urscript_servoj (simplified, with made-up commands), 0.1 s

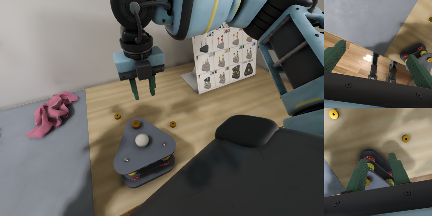R joints 147 42 -97 112 -70 92 86, 460 -180 184, 0 -1 -100, -29 -96 1, 38. L joints 161 28 -91 73 -61 115 -129, 515 185 388, 0 0 -100, 0 -100 0, 110. Torso joints 313. Base. Head -38 48. Camera 205 -48 431, 53 -41 -75, -61 -79 0
right: servoj([2.5707, 0.7388, -1.6951, 1.9542, -1.2236, 1.6133, 1.4929])
right: rq_move(166)
left: servoj([2.8051, 0.4893, -1.5811, 1.2757, -1.0728, 2.0042, -2.2449])
left: rq_move(0)
set_torso([0.313])
set_base([0.000, 0.000, 0.0000])
set_head([-0.6614, 0.8408])

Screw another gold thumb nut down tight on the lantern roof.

right: servoj([2.5413, 0.7817, -1.6694, 1.8824, -1.2548, 1.6628, 1.1448])
